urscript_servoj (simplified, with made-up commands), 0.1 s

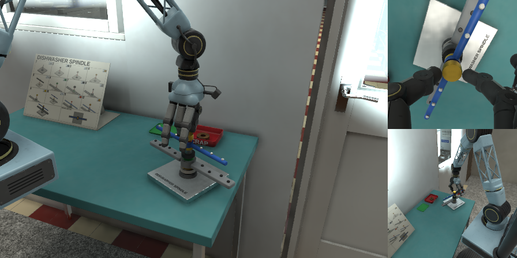R joints 10 24 -18 119 12 38 135, 567 -231 187, 0 0 -100, -99 -17 0, 31, tips 0 -28 175, 30 95 176, 0 26 178, -30 94 176. Torso joints 521. Camera -197 -794 669, 73 52 -45, 58 -81 1
servoj([0.1686, 0.4270, -0.3086, 2.0688, 0.2030, 0.6718, 2.3588])
rq_move(203)
set_thumb([0.000, -0.028, 0.175])
set_index([0.030, 0.095, 0.176])
set_middle([0.000, 0.026, 0.178])
set_ring([-0.030, 0.094, 0.176])
set_torso([0.521])

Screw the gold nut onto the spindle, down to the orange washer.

servoj([0.1429, 0.3588, -0.3336, 2.0714, 0.1718, 0.7347, 2.3809])
rq_move(184)
set_thumb([0.000, -0.035, 0.175])
set_index([0.030, 0.107, 0.170])
set_middle([0.000, 0.034, 0.178])
set_ring([-0.030, 0.107, 0.170])
